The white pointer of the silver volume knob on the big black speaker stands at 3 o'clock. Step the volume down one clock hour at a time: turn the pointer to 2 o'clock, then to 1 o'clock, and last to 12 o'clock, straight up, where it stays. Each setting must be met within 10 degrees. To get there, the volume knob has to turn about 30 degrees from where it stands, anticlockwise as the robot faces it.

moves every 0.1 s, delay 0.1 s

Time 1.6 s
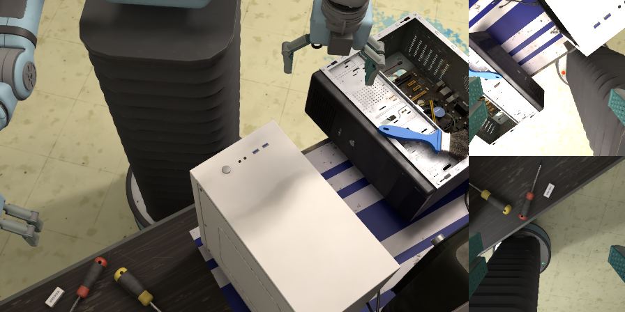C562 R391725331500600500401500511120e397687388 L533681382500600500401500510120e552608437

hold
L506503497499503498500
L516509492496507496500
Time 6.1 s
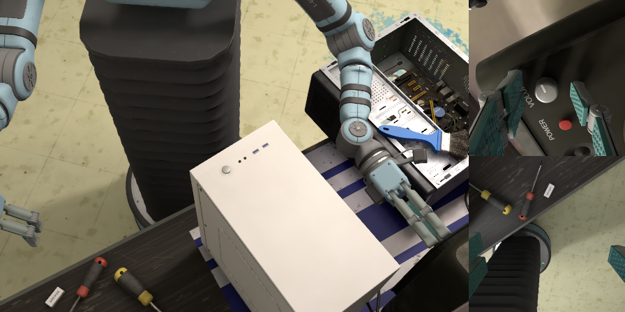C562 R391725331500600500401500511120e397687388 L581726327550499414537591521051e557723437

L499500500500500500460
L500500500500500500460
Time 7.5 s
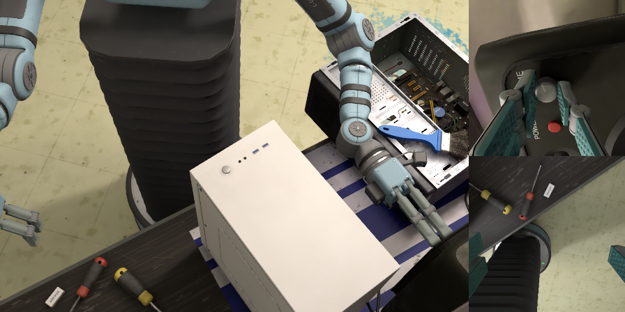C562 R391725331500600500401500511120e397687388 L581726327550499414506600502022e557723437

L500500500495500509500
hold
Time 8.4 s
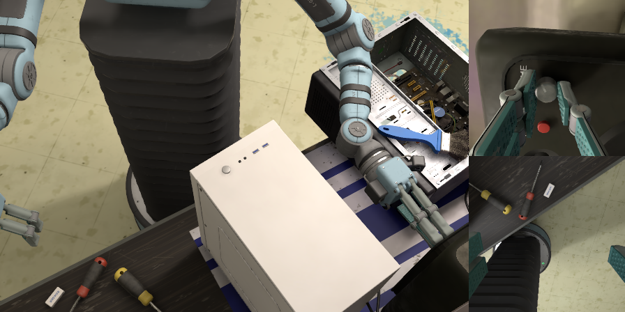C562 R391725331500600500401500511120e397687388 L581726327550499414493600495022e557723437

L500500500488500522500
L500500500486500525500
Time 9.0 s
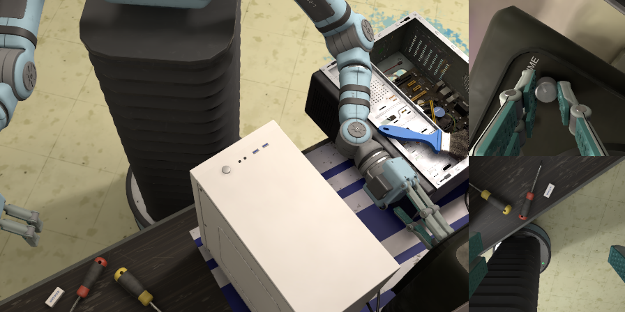C562 R391725331500600500401500511120e397687388 L581726327551499414453584471022e556724437

hold
hold
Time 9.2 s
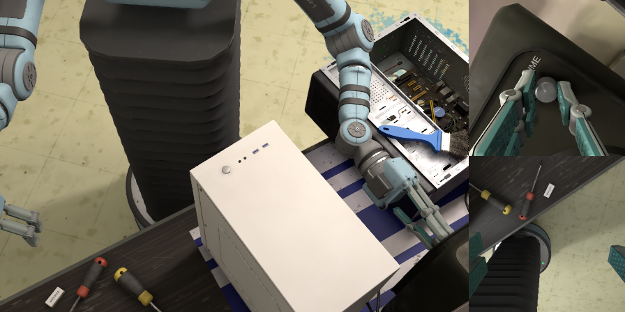C562 R391725331500600500401500511120e397687388 L581726327551499414452583471022e556724436

hold
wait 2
L500499500497500507500
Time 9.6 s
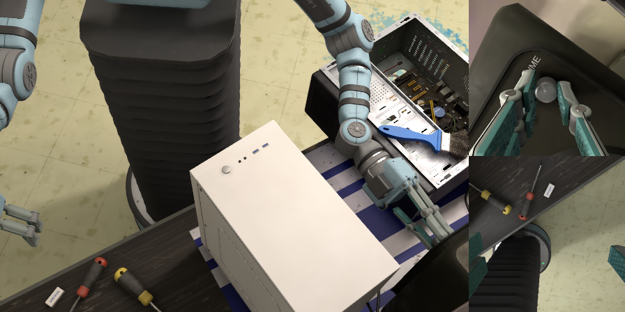C562 R391725331500600500401500511120e397687388 L581726327551499414452583471022e556724436

L500499500492501514500
L500499500488501521500
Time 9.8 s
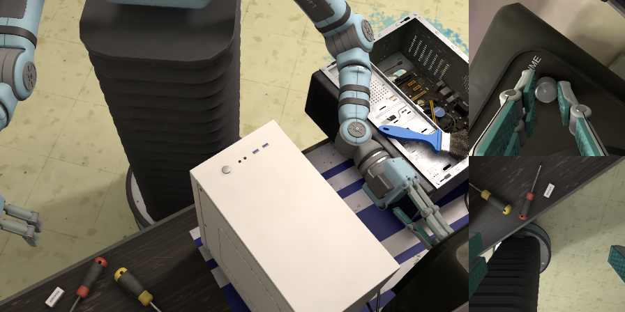C562 R391725331500600500401500511120e397687388 L581726327551499414446578467022e556724436

L500499500486501525500
L500499500487501523500
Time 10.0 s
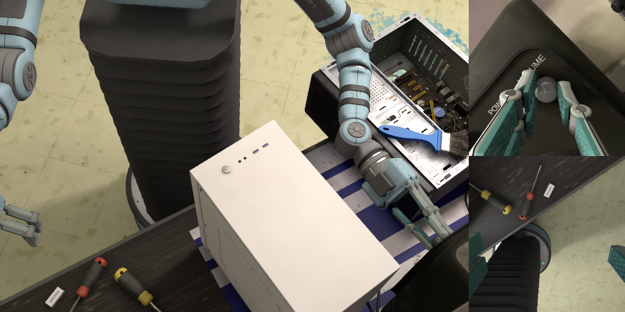C562 R391725331500600500401500511120e397687388 L581726327551499414435564460022e556724436

L500499500491501518500
L500499501495501511500
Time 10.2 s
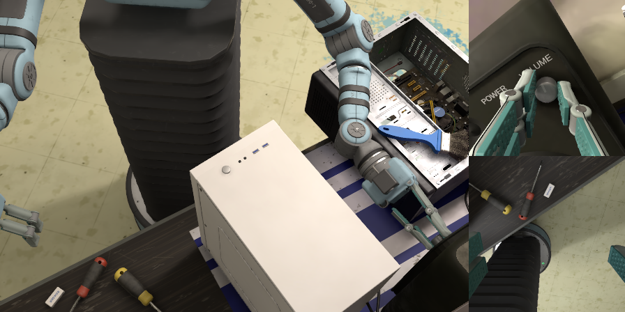C562 R391725331500600500401500511120e397687388 L581726327551499414426550455022e556724436

hold
hold
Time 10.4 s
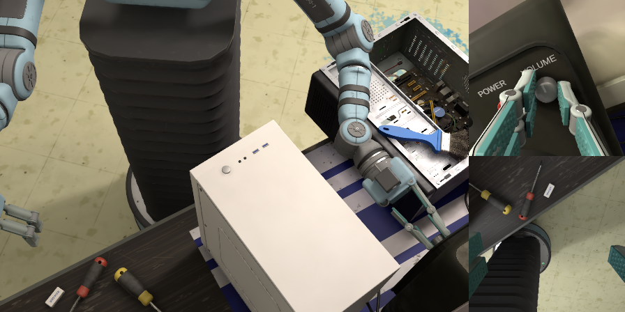C562 R391725331500600500401500511120e397687388 L581726327551500414423543454022e556724436

hold
hold
L500499500500501500528
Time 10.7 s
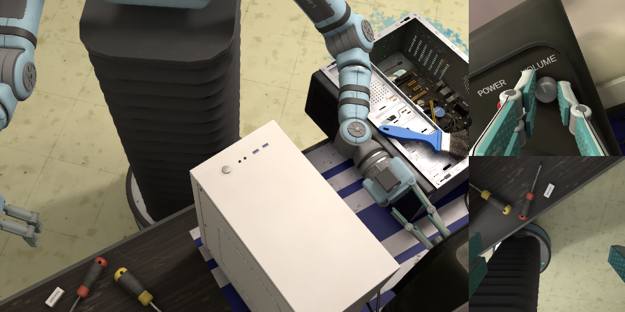C562 R391725331500600500401500511120e397687388 L581726327551500414423544454023e556724436

hold
L500500501
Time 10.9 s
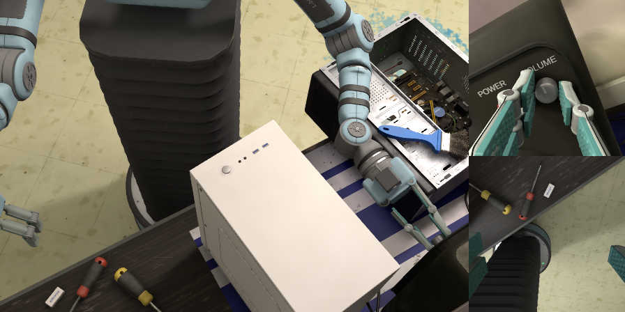C562 R391725331500600500401500511120e397687388 L581726327551500414423543454040e556723436

hold
L499500502
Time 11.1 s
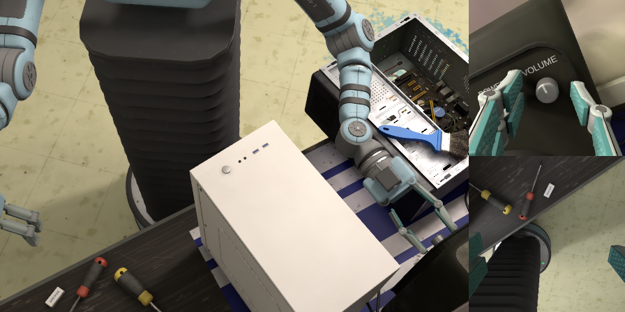C562 R391725331500600500401500511120e397687388 L581726327551500414423543454051e557723437

L495500509
L489500518
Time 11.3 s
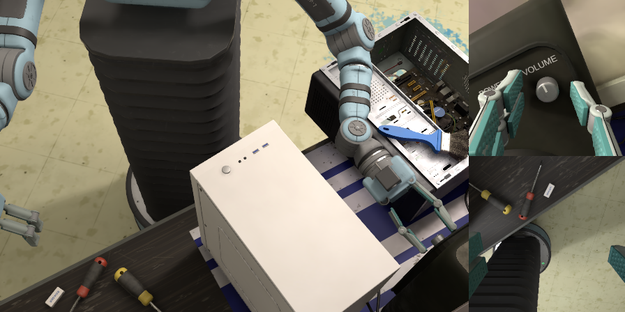C562 R391725331500600500401500511120e397687388 L580726328551500414422544454051e557723438

L484500527
L482500530
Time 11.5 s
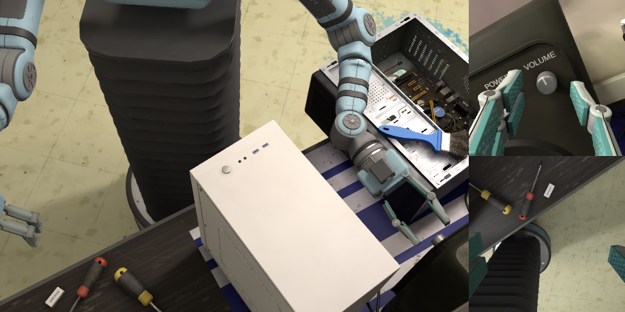C562 R391725331500600500401500511120e397687388 L577726334551500414422543455051e559722443

L485499525
L491499516
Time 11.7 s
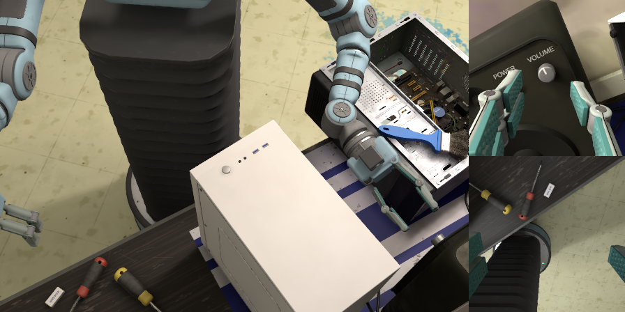C562 R391725331500600500401500511120e397687388 L573726341550500414422543455051e559722448

L495500508
hold
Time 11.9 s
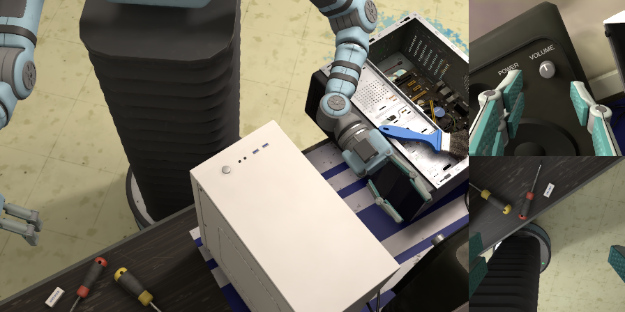C562 R391725331500600500401500511120e397687388 L572726342551500414422543455051e560722450

hold
hold
